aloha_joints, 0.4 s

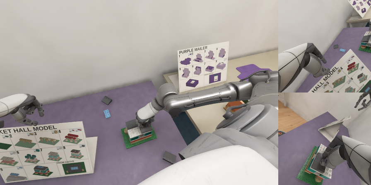R joints 12 73 -51 136 59 -42 -17, 379 -245 138, 1 -1 -100, 26 97 0, 5, tips 16 35 135, 17 65 136, 7 47 80, -11 43 71. L joints 75 70 -75 117 -107 47 -150, 539 141 343, 0 -1 -100, -76 65 -1, 10, tips 15 -32 135, 16 -69 135, 7 -47 80, -11 -43 72. Torso joints 822. Base. Camera 121 -43 778, 55 -36 -75, -54 -84 0
[1.312, 1.224, -1.310, 2.042, -1.859, 0.827, -2.617, 0.09, 0.015, -0.032, 0.135, 0.016, -0.069, 0.135, 0.007, -0.047, 0.080, -0.011, -0.043, 0.072, 0.208, 1.275, -0.886, 2.380, 1.038, -0.729, -0.293, 0.05, 0.016, 0.035, 0.135, 0.017, 0.065, 0.136, 0.007, 0.047, 0.080, -0.011, 0.043, 0.071, 0.822, 0.000, 0.000, 0.000]

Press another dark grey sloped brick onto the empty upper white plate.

[1.312, 1.222, -1.311, 2.038, -1.857, 0.826, -2.620, 0.10, 0.016, -0.032, 0.135, 0.016, -0.069, 0.136, 0.007, -0.047, 0.079, -0.011, -0.043, 0.072, 0.202, 1.248, -0.904, 2.344, 1.025, -0.719, -0.313, 0.05, 0.016, 0.036, 0.134, 0.017, 0.066, 0.136, 0.007, 0.047, 0.079, -0.011, 0.043, 0.071, 0.822, 0.000, 0.000, 0.000]
